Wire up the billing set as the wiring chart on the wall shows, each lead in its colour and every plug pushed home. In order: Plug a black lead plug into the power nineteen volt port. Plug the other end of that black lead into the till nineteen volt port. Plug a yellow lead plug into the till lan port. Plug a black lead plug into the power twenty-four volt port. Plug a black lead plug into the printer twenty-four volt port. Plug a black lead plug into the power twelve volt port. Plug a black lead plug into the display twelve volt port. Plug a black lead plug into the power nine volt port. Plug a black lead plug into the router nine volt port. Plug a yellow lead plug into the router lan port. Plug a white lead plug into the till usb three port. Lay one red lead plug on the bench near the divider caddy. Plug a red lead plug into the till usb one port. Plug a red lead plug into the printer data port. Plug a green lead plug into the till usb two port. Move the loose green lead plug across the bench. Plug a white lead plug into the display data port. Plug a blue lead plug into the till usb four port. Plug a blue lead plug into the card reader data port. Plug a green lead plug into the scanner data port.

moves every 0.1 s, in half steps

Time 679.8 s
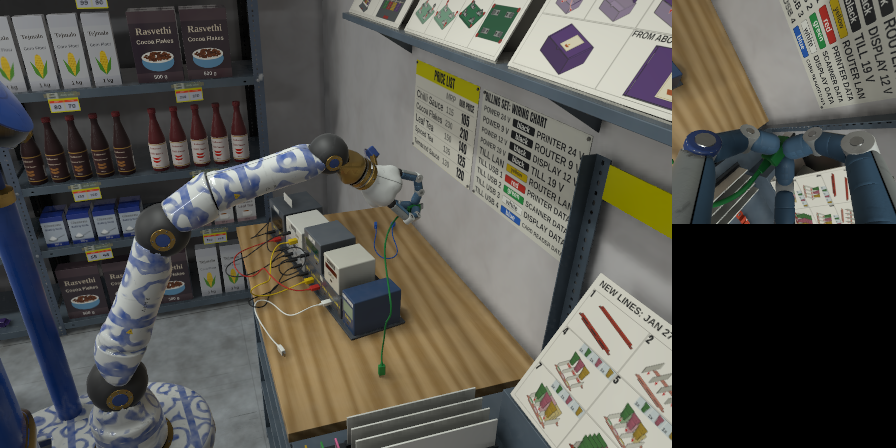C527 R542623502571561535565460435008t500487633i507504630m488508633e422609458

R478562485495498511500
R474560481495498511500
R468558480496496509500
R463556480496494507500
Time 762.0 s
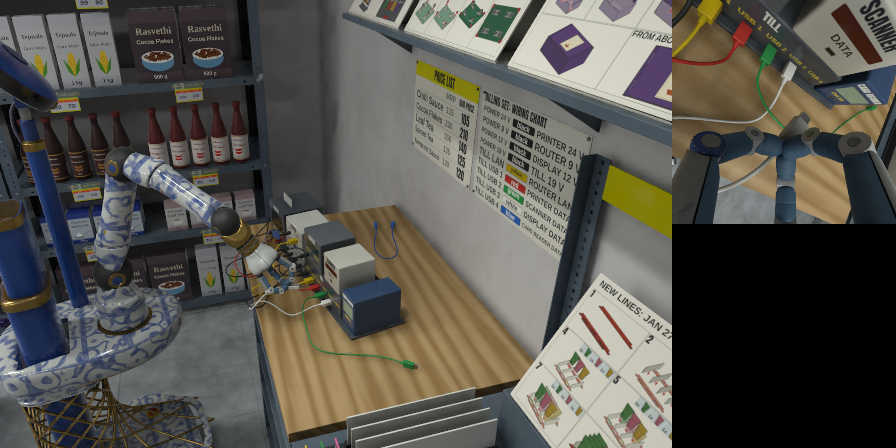C527 R465705554560580501541470414001t500491633i506503630m493506633e357625583

R502492550501464494500t500509494i492496494m511491490
R504494551501464494500t500510493i491495493m513491489
R505494554504464493500t500507495i494497496m510492492
R508496553504466493500i493497495m510492491
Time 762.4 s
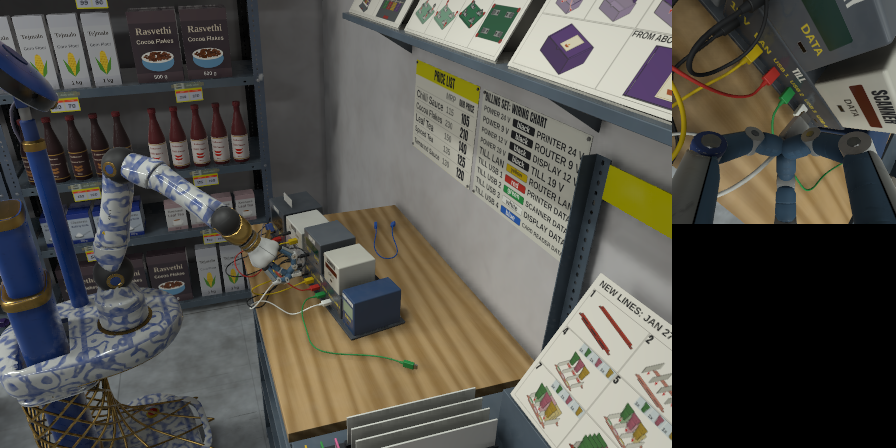C527 R466704566561577518562468428001t500491633i506503630m493506634e357625581

R514502549504472493500t500509494i492496494m512491490
R520510545504480493500t500508494i493497495m510492491
R522516537503488495500t500507495i494497496m510492492
R521518526502496496500
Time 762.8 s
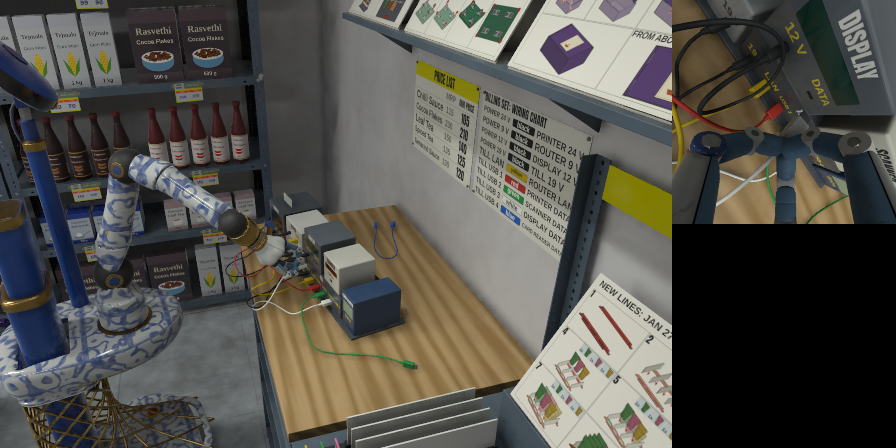C527 R470706577561574529571466438001t500491633i506503630m493506634e361627582

R512512512
R503504504503500499500
hold
hold
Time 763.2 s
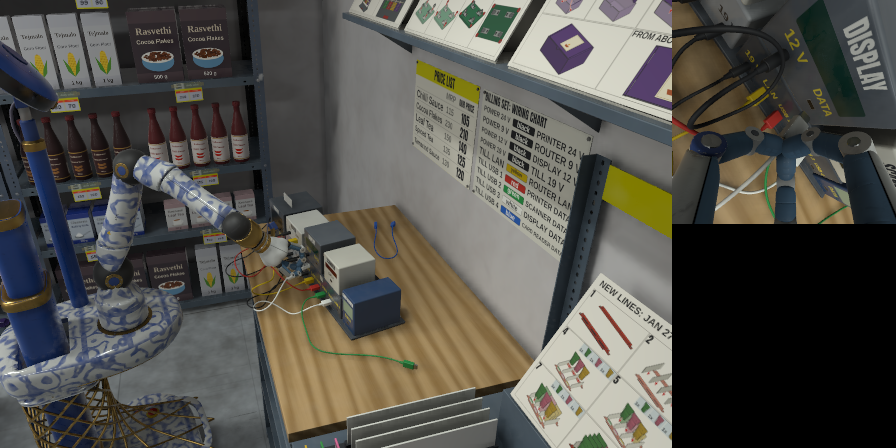C527 R471707578561573530571466438001t500491633i506503630m493506634e363627583

R503500504505506507500
R506500510511512514500m509493492
R507502512512514517500t500507496i495498497m508493493
R506502510512514517500t500506496
